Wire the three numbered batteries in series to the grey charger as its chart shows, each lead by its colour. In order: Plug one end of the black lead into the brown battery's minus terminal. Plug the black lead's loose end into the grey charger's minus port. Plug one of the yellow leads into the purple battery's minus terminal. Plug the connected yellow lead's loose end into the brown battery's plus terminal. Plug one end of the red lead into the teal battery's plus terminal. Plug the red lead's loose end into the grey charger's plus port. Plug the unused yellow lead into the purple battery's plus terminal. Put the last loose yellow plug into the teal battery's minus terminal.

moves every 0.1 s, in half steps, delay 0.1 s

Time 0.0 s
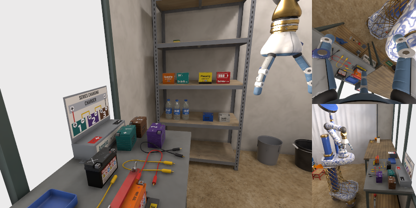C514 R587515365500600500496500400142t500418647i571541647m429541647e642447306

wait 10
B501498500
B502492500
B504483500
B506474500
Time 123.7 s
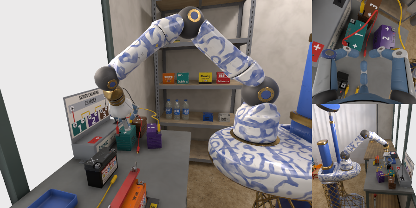C514 R467556407506583555597508477026t500479632i518511632m482510632e530463394

R532562497450438490500
R526566497456446494500
R519560498467460498500
R513552500480474501500
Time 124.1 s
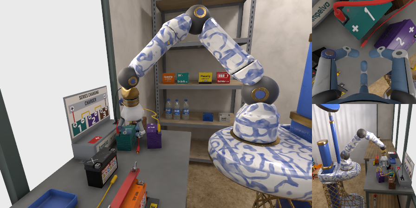C514 R473567405497596527599498516026t500479632i518511632m482510632e538459409

R507542499
R504532499
R502518499
R501508502499500498500
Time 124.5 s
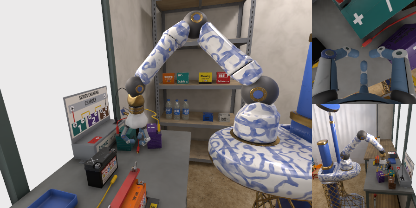C514 R475578404494599515595501531026t500479632i518511632m482510632e537462414

hold
R500498500500500500500
R501500502
R501506507500498500500
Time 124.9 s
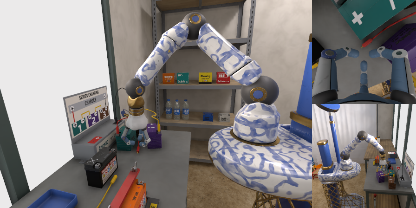C514 R475579404494599514595501532026t500479632i518511632m482510632e537462414

R501514517497498497500
R501522523496496495500
R502528527496496495500
R502532524496496495500
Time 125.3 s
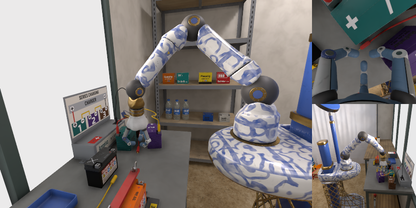C514 R476581406495599513595500532026t500479632i518511632m482510632e536464417

R501534520496496493500
R500530513
R501528507499498498500
R503520503
